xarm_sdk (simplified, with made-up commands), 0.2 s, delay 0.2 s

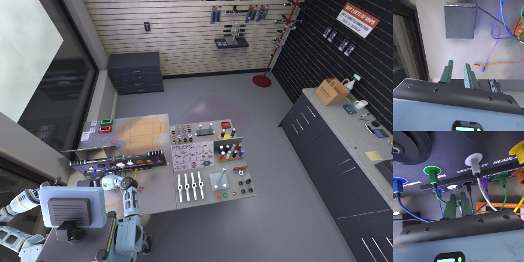R 577 79 104, 61 0 -80, 0 -100 0, 12. L 413 317 246, 8 -2 -100, -19 -98 0, 26. Base. Camera -70 -601 1642, 56 -11 -82, -15 -99 3
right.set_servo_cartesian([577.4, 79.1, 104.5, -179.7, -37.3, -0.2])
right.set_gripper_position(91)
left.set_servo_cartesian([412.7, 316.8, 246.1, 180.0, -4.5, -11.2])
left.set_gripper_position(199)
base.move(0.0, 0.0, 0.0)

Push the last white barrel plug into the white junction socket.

right.set_servo_cartesian([580.6, 90.1, 59.7, -179.5, -37.4, -0.4])
right.set_gripper_position(4)
left.set_servo_cartesian([412.5, 317.0, 246.0, 179.9, -4.5, -11.1])
base.move(0.1, 0.0, 0.0)
